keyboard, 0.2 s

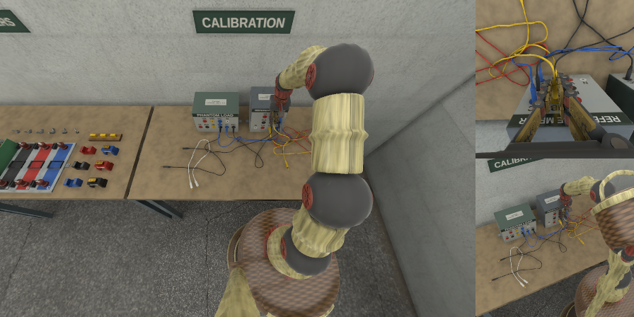R 197 770 637, 0 100 8, -100 0 -1, 10. Base. Camera 925, 0 88 47, 100 0 0

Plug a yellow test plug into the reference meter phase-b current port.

> r1 w7 i1 x10
